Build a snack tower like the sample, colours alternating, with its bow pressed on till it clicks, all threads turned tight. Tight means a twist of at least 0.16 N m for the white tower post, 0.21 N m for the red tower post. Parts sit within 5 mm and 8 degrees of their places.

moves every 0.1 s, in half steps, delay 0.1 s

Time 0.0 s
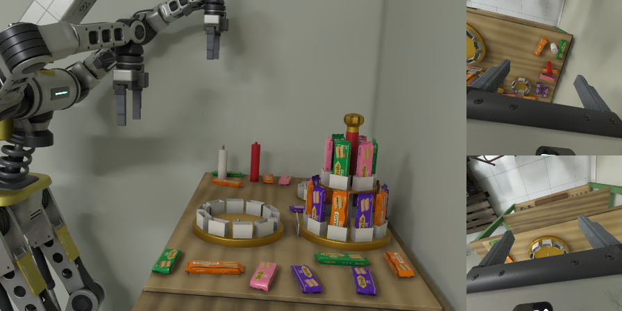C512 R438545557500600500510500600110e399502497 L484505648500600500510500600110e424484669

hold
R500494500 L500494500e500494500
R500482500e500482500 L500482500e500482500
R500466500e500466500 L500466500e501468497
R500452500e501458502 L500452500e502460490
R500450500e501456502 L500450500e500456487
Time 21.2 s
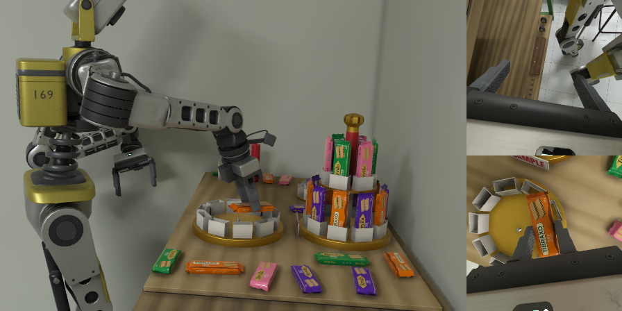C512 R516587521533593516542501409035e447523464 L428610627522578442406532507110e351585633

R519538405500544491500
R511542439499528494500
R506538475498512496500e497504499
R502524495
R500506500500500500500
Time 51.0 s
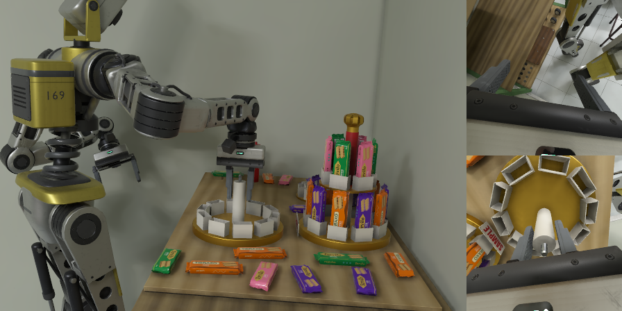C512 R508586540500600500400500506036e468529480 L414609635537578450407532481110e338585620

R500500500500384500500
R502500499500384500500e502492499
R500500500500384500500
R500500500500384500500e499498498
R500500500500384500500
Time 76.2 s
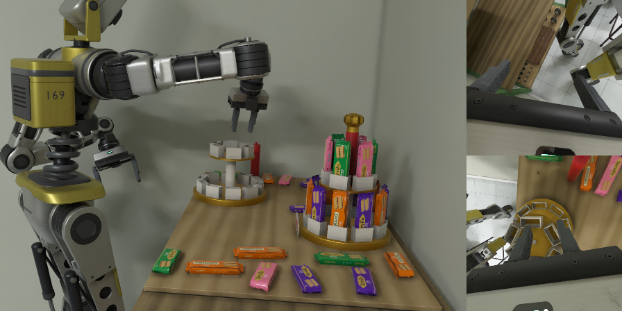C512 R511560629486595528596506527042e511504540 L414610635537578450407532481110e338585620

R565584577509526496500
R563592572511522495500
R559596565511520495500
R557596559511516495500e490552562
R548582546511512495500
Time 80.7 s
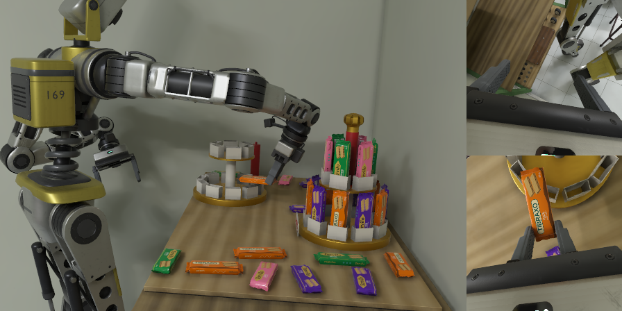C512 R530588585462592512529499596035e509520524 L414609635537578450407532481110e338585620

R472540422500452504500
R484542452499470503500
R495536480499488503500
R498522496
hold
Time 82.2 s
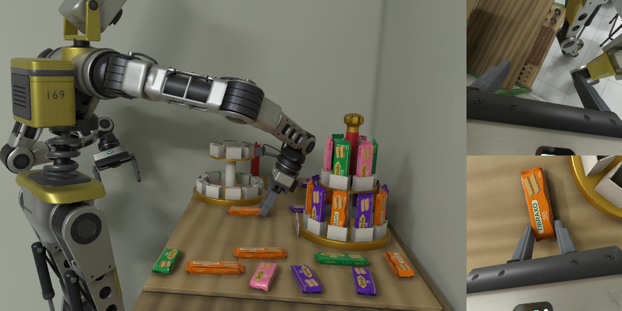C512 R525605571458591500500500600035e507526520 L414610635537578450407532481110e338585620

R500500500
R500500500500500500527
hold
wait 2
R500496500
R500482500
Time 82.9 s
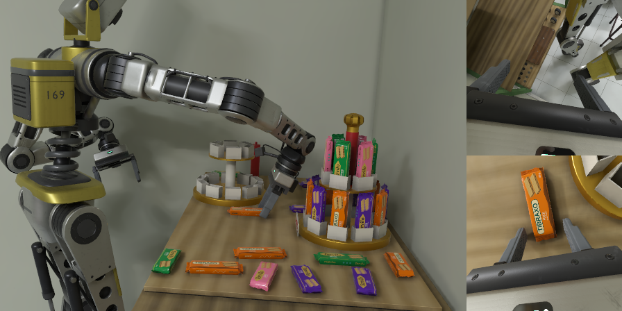C512 R525605571458591500500500600062e507526520 L414610635537578450407532481110e338585620

R501462502500502500500
R496434511499508498500
R491410522497518495500
R482402537492534488500e495462480
R477402553490548485500
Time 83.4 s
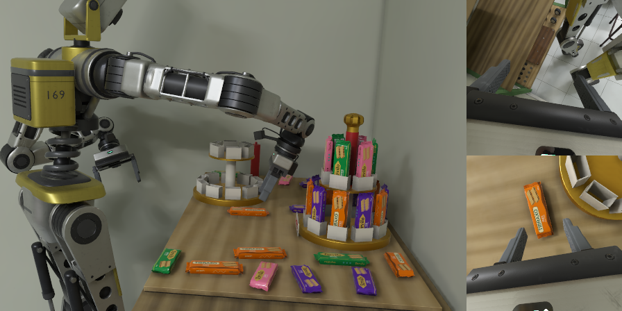C512 R524591574460592502507501600062e506521516 L414610635537578450407532481110e338585620

R473408564490556485500
R473414568490560485500
R473424573491564482500
R472432577493566481500
R473444579496568482500
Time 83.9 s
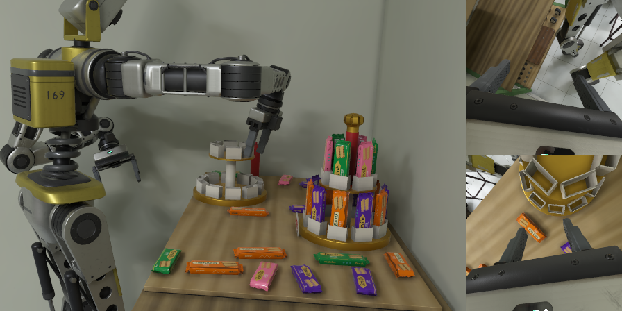C512 R517567591479597510556504583062e506513517 L414610635537578450407532481110e338585620

R475454583498572481500
R477468586502574481500e516466570
R476480589505572482500e513466574
R478494588508572480500
R478506588511572481500
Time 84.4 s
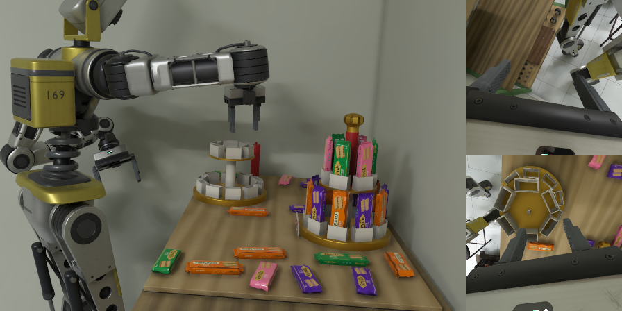C512 R510555614505599514595491530062e511505535 L414610635537578450407532481110e338585620

R480520589516572482500
R483532590520570482500
R482542588525566482500
R484548587527562483500
R486558586532558483500
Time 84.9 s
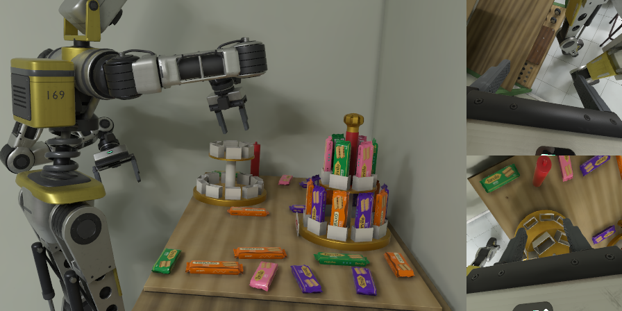C512 R505562639533593516590474464062e510504562 L414610635537578450407532481110e338585620

R487566586534556484500
R488572583535552486500
R488576581538548486500e454558584 Le502500499
R489578576541542487500e449562575
R491574569537536489500
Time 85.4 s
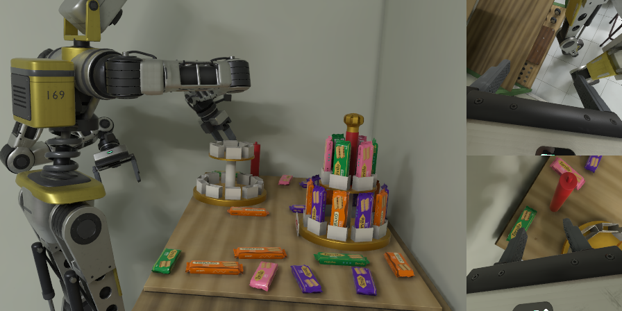C512 R501580662556580521555483419062e500516588 L414610635537578450407532481110e338585620

R495558551528526493500
R498538532520516495500
R502520513510508498500
hold
hold
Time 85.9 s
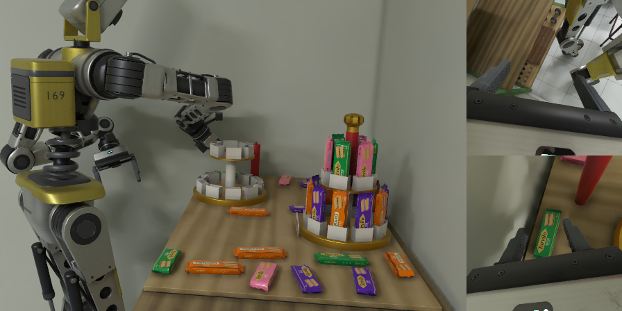C512 R499593675566571525536500407062e490529599 L414610635537578450407532481110e339585620

hold
hold
R500512500
R500526500500502500500
R500538500
R500542500
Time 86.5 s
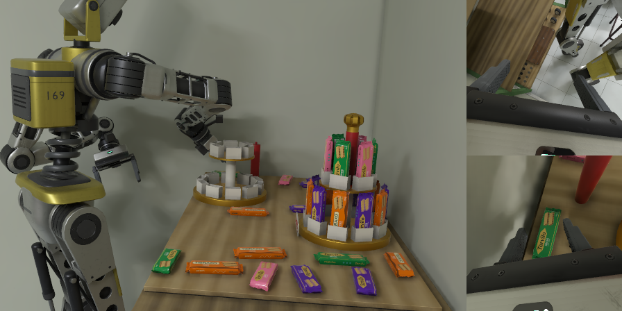C512 R499596675566571525535500406062e490530599 L414610635537578450407532481110e339585620

R500538500
R500530500
R500516500
hold
hold
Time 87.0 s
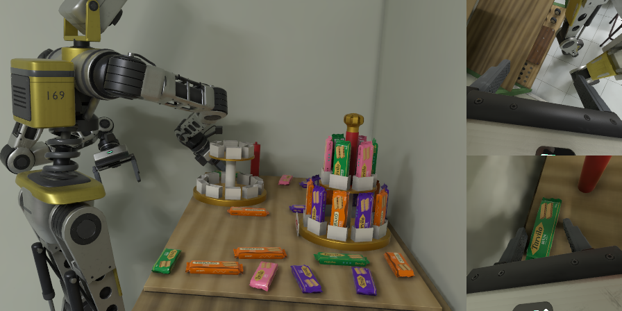C512 R499604675566571525535500406062e487535600 L414610635537578450407532481110e339585620

R499500498500500500497
R500500500500500500496
R500498500500500500497
hold
R500500500500500500497
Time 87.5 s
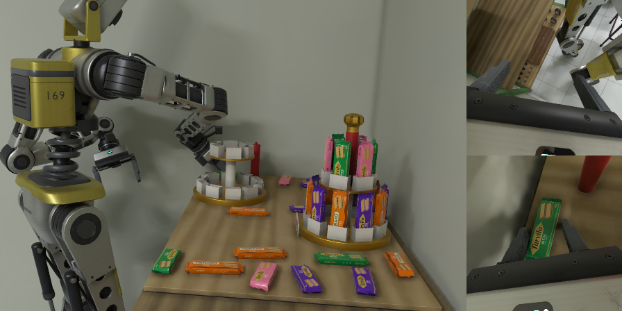C512 R499604675566571525535500406056e487535600 L414610635537578450407532481110e339585620

hold
R500500500500500500497
hold
R500500500500500500497
hold
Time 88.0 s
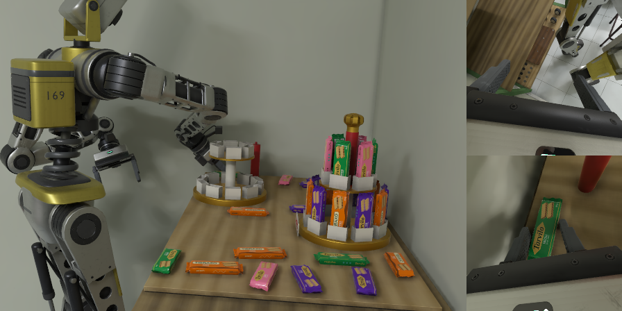C512 R499604675566571525535500406050e487535600 L414610635537578450407532481110e339585620

R500500500500500500497
hold
R500502500500500500497
hold
R500500500500500500497
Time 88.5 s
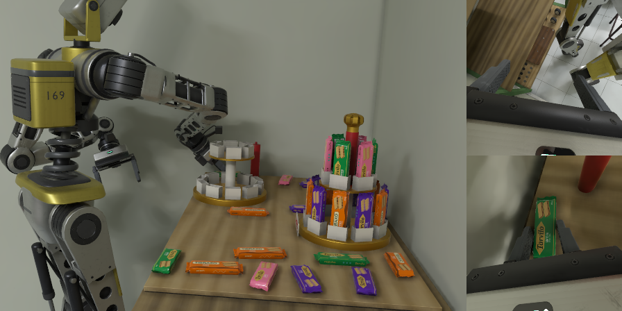C512 R499604675566571525535500406042e487535600 L414610635537578450407532481110e339585620

hold
R500500500500500500497
hold
R500500500500500500497
hold
R500496500
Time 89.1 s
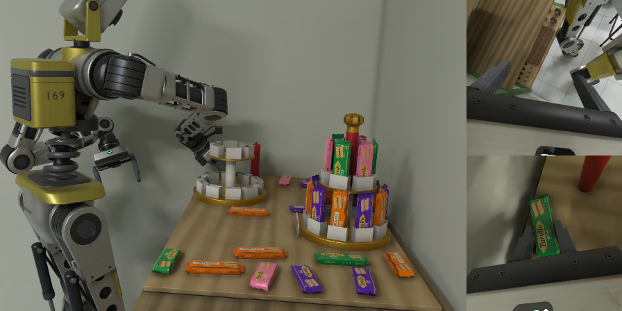C512 R499604675566571525535500406035e487535600 L414610635537578450407532481110e339585620

R500480500
R501460497
R500434487496502502500
R499414470493502503500
R497404446488504508500
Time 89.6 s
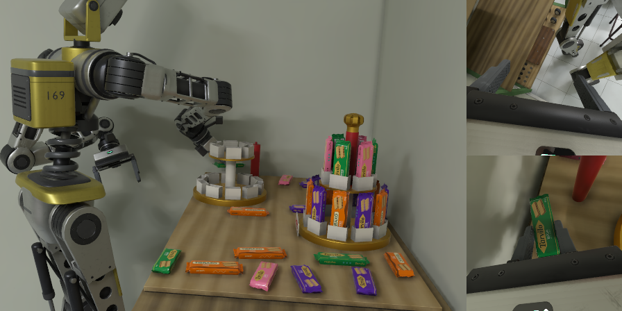C512 R499593673566572523535499406035e490530599 L414610635537578450407532481110e339585620

R495404425482504513500e543432460
R496406411479504517500
R496412407478502519500
R498418402475498523500
R498424397475494527500
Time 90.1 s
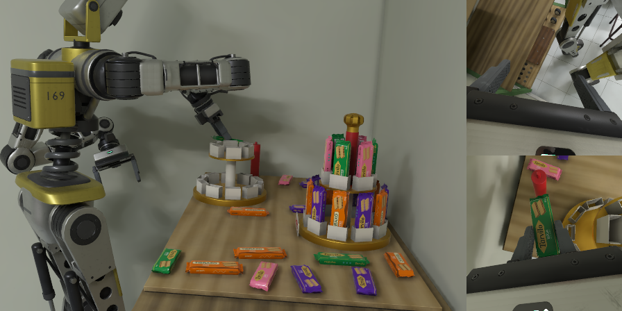C512 R498568651555583509534488407035e502514585 L414610635538578450407532481110e339586620

R499432394477490531500
R501440391481486534500e529458398
R502450388484480536500e524462382
R504460387488476539500e516482375
R509472387493474541500
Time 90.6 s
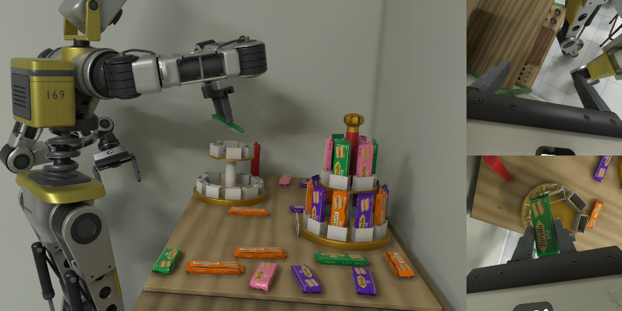C512 R498551621527596499551485415035e510503559 L414610635537578450407532481110e338585620

R511482388500470542500
R516494389510466540500
R519508391516466534500
R525520395524466528500
R531530401531466523500
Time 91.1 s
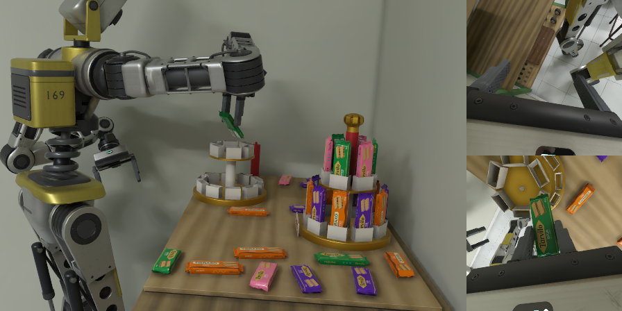C512 R502549591491599510575513435035e507510520 L414610635537578450407532481110e338585620

R535540406535468514500
R539548410539470504500
R542556416541472494500
R546562420542474487500
R550568428541478478500
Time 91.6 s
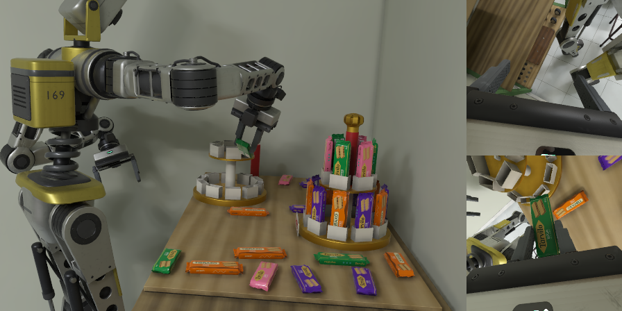C512 R512562567479589540588535468035e484516488 L414610635537578450407532481110e338585620

R552572431537482471500e443506465
R553576435535484466500e458514478 Le501504502
R556578440530486461500e473518486 Le501500502
R551584449523490460500
R542586458519492465500
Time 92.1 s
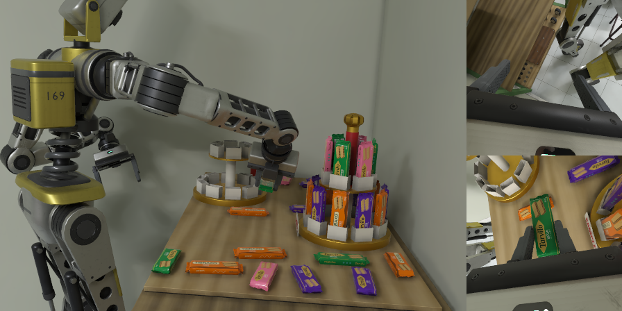C512 R527583549495576565599514491035e469518479 L414609635538578450407532481110e339586620

R526572475511496477500
R511550490504498489500
R503526496
hold
hold
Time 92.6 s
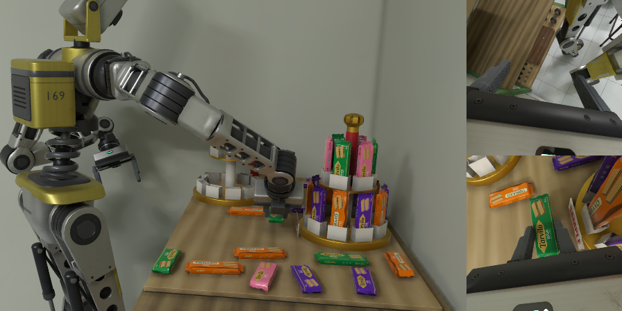C512 R532597544504571571600500494035e472521481 L414610635537578450407532481110e338586620

hold
hold
R498514501
R499528503
R501534502
R500530500e524494513
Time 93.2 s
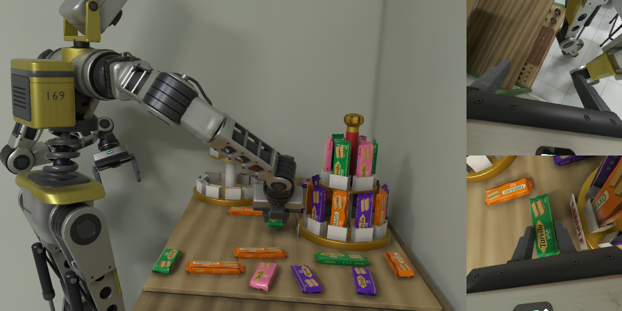C512 R531601544504571571600500494035e473522482 L414610635537578450407532481110e338586620

R500518500
hold
hold
hold
R500500500500500500527
hold
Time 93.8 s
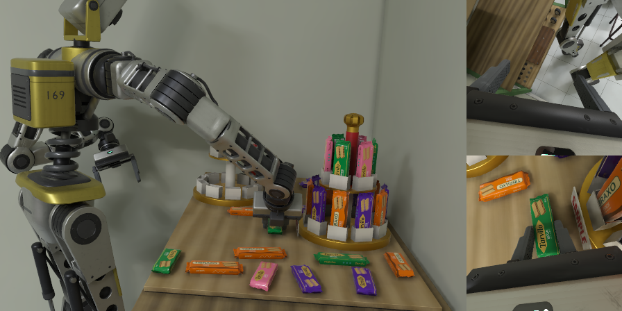C512 R531604544504571571600500494035e476521483 L414610635537578450407532481110e338585620

hold
hold
R500490500
R500474500
R491450495496494497500
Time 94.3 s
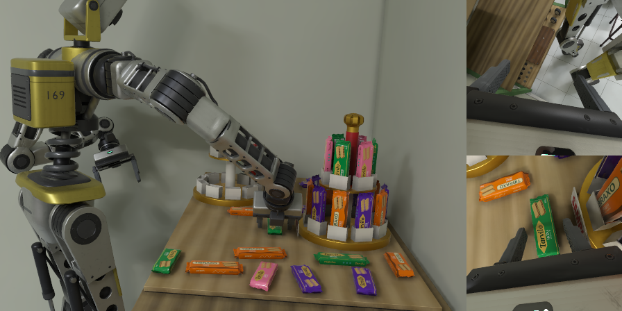C512 R531603544504571571600500494062e476521483 L414610635537578450407532481110e338585620

R479428488491486491500
R467418476483474484500
R454422464475460474500
R455430457468448471500
R464434453467442473500
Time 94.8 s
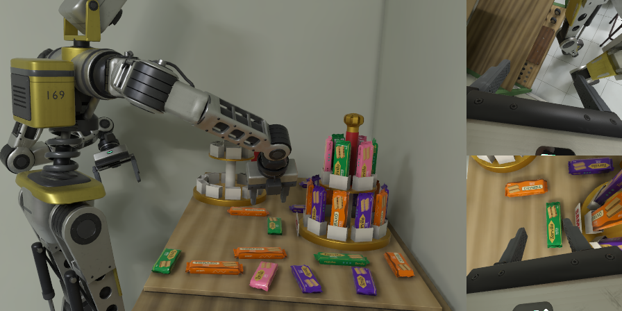C512 R524585539501579561598488514062e463515477 L414610635537578450407532481110e338585620

R478436453467440476500e480490494
R489440454468436480500
R505442454470434483500
R520446453470432488500
R534452455472432493500
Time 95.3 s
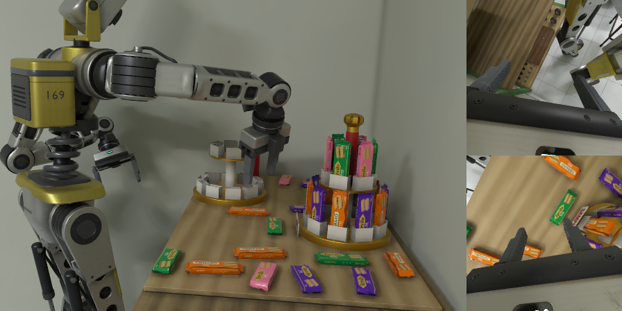C512 R519567526493595532569481570062e459511476 L414610635537578450407532481110e338585620

R546458458474434497500
R546466467478446500500
R535478477485464501500
R521490488492480502500
R509496496496492500500
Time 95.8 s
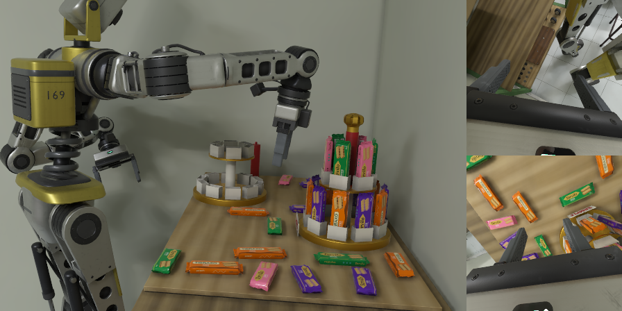C512 R530557515487599505523498597062e473511481 L414610635537578450407532481110e338585620

R502500499
hold
hold
B500500502
B500500510
